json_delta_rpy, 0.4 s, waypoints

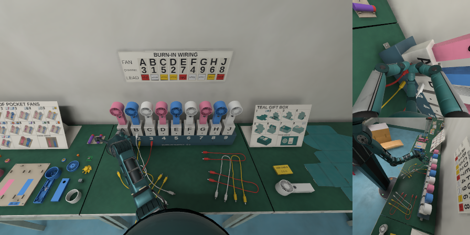R 598 299 137, 87 10 -48, 35 -82 45, 1, tips 0 -12 149, 1 0 144, -11 7 150. Base. Head 0 46. Camera 108 0 786, 70 0 -72, 0 -100 0

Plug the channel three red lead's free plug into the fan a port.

{"arm": {"position": {"x": 13.5, "y": 1.2, "z": -1.1}, "rotation": {"roll": 0.0, "pitch": -0.2, "yaw": 0.0}, "grip": 0.12, "thumb": {"thumb_x": -1.5, "thumb_y": 25.6, "thumb_z": -17.6}, "index": {"index_x": -11.6, "index_y": -7.6, "index_z": -8.7}, "middle": {"middle_x": 29.0, "middle_y": -25.0, "middle_z": -30.0}}, "base": {"forward": 0.1, "left": 0.0, "turn_left": 0.0}}
